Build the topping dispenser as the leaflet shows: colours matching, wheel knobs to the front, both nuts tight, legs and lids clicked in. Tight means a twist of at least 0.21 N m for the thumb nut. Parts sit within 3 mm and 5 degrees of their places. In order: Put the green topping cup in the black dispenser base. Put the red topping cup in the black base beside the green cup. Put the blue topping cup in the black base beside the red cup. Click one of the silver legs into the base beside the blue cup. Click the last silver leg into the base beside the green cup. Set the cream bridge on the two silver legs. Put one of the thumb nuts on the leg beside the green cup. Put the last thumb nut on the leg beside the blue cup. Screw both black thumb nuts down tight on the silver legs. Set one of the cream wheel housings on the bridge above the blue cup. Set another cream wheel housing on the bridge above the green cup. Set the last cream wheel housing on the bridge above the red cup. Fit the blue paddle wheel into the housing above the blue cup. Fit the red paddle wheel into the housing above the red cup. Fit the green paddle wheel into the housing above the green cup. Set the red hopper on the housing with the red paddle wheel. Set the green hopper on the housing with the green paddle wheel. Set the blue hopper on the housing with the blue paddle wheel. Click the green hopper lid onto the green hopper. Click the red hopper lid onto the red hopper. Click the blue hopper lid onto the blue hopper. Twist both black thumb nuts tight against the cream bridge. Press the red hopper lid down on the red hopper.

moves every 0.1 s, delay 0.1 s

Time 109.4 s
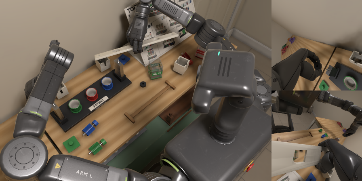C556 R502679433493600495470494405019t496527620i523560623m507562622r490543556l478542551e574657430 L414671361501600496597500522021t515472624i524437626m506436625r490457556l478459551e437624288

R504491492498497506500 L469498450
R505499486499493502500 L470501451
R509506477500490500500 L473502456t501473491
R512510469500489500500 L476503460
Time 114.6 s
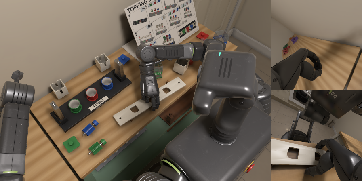C556 R516717390499600500521500402087t520494624i524595626m506596626r490540566l479540559e582680428 L395671329501600496597500522021t515473624i524438625m506436625r490457556l478459551e435633259

Rt495494499
Ri500505499
hold
hold
hold
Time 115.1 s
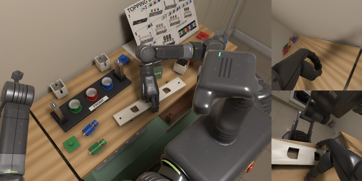C556 R516717390499600500521500402096t515488623i524605625m506606625r490540566l479539560e582680428 L395671329501600496597500522021t515473624i524438625m506436625r490457556l478459551e435633259

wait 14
Lt502472489m499512495
hold
hold
hold
hold
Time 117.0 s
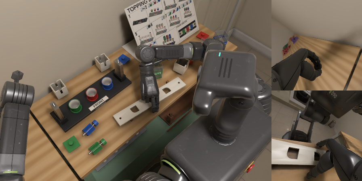C556 R516717390499600500521500402096t515488623i524605625m506606625r490540566l479539560e582680428 L395671329501600496597500522020t515472624i524437625m505436625r490457556l478459551e435633259

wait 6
R502492500500500499500
R502484500
R501477500500498500500
R501477499500496500500
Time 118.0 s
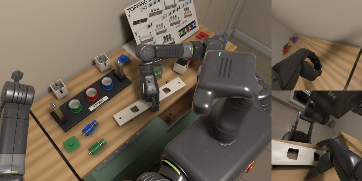C556 R517715390500600500521500402096t515488623i524605625m506606625r490540566l479539560e581679428 L395671329501600496597500522020t514472624i524437625m505436625r490457556l478459551e435633259

R500482499500491500500
R499487499500487500500t500507501i500497501m500497500e485490499
R499492498500483500500t500509501i500491500m500491500e483486499
R499494498500482500500t500509501i500488500m500488500e484482500
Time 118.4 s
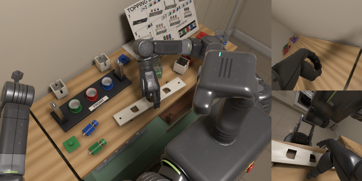C556 R516707390500600500534500406096t516491624i524603625m506605625r490540566l479539560e576674428 L395671329501600496597500522020t514472624i524437625m505436625r490457556l478459551e435633259

R500497498500483500500t499506500i500491499m500489500e485481500
R500498499500486500500t499506500i500497500m500495500e487481500
R501499499500489500500i500498500
R501499499500492500500t500515501i500493501m500493500r500500498l500500498e493488499
